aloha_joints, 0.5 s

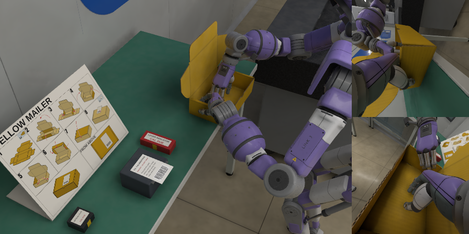R joints 70 19 -46 94 58 -85 -32, 485 -5 820, -2 -15 -99, 15 98 -15, 31, tips 15 24 124, 21 69 125, 4 70 125, -13 71 122. L joints 39 45 -25 115 63 -42 -81, 518 142 844, 76 -5 -65, 5 100 -3, 4, tips 16 -43 123, 21 -61 123, 4 -62 125, -12 -62 120. Torso joints 406. Base. Camera 89 1122 1821, 35 -63 -69, -88 -48 -1
[0.676, 0.783, -0.431, 2.005, 1.095, -0.739, -1.407, 0.04, 0.016, -0.043, 0.123, 0.021, -0.061, 0.123, 0.004, -0.062, 0.125, -0.012, -0.062, 0.120, 1.216, 0.334, -0.806, 1.632, 1.021, -1.477, -0.553, 0.32, 0.015, 0.024, 0.124, 0.021, 0.069, 0.125, 0.004, 0.070, 0.125, -0.013, 0.071, 0.122, 0.406, 0.000, 0.000, 0.000]

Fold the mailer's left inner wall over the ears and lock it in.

[0.676, 0.780, -0.429, 2.010, 1.091, -0.735, -1.400, 0.00, 0.016, -0.071, 0.107, 0.021, -0.053, 0.120, 0.004, -0.052, 0.120, -0.011, -0.057, 0.118, 1.210, 0.334, -0.820, 1.622, 1.006, -1.475, -0.556, 0.40, 0.015, 0.024, 0.125, 0.022, 0.084, 0.127, 0.004, 0.071, 0.125, -0.013, 0.071, 0.122, 0.405, 0.000, 0.000, 0.000]
